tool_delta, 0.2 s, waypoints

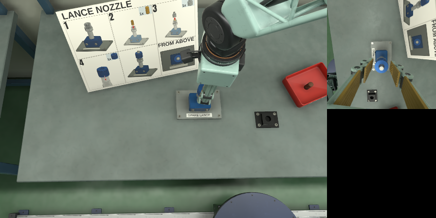R 127 735 292, 0 100 0, 14 0 99, 58. Camera 894, 0 96 30, 100 0 0

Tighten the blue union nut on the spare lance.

R500500480500500501500
